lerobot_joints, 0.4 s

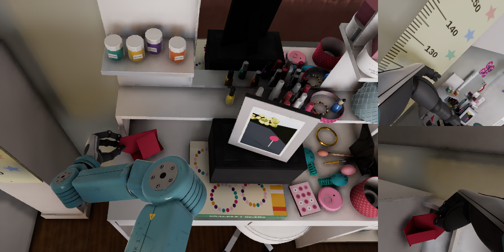R joints 95 37 -119 103 -164 86 -124, 583 -296 83, 23 -78 -59, 96 29 0, 0, tips 15 39 124, 21 51 125, 4 53 125. L joints 67 27 -12 105 91 -66 71, 520 86 510, -24 -97 -5, -97 24 -1, 96, tips 15 12 123, 21 -106 124, 4 -106 125. Torso joints 244. Camera 193 -359 874, 45 -17 -88, -26 -96 5
{"right_j1.pos": 94.8, "right_j2.pos": 36.5, "right_j3.pos": -119.5, "right_j4.pos": 103.4, "right_j5.pos": -163.7, "right_j6.pos": 85.6, "right_j7.pos": -124.0, "right_grip.pos": 0, "right_thumb_x.pos": 15.4, "right_thumb_y.pos": 38.9, "right_thumb_z.pos": 123.6, "right_index_x.pos": 21.4, "right_index_y.pos": 50.8, "right_index_z.pos": 125.2, "right_middle_x.pos": 4.0, "right_middle_y.pos": 52.8, "right_middle_z.pos": 124.8, "left_j1.pos": 67.1, "left_j2.pos": 27.3, "left_j3.pos": -12.4, "left_j4.pos": 104.6, "left_j5.pos": 90.9, "left_j6.pos": -65.7, "left_j7.pos": 71.2, "left_grip.pos": 100, "left_thumb_x.pos": 15.1, "left_thumb_y.pos": 11.9, "left_thumb_z.pos": 123.1, "left_index_x.pos": 21.2, "left_index_y.pos": -105.6, "left_index_z.pos": 124.3, "left_middle_x.pos": 4.1, "left_middle_y.pos": -106.1, "left_middle_z.pos": 125.3, "t1.pos": 244.1}

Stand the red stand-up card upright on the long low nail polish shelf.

{"right_j1.pos": 97.1, "right_j2.pos": 39.0, "right_j3.pos": -119.4, "right_j4.pos": 115.0, "right_j5.pos": -162.8, "right_j6.pos": 94.0, "right_j7.pos": -122.8, "right_grip.pos": 0, "right_thumb_x.pos": 16.5, "right_thumb_y.pos": 47.6, "right_thumb_z.pos": 120.6, "right_index_x.pos": 20.7, "right_index_y.pos": 43.8, "right_index_z.pos": 122.5, "right_middle_x.pos": 4.2, "right_middle_y.pos": 49.3, "right_middle_z.pos": 123.2, "left_j1.pos": 67.1, "left_j2.pos": 27.3, "left_j3.pos": -12.4, "left_j4.pos": 104.5, "left_j5.pos": 90.9, "left_j6.pos": -65.7, "left_j7.pos": 71.1, "left_grip.pos": 100, "left_thumb_x.pos": 15.1, "left_thumb_y.pos": 11.9, "left_thumb_z.pos": 123.1, "left_index_x.pos": 21.2, "left_index_y.pos": -105.6, "left_index_z.pos": 124.3, "left_middle_x.pos": 4.1, "left_middle_y.pos": -106.1, "left_middle_z.pos": 125.3, "t1.pos": 244.1}
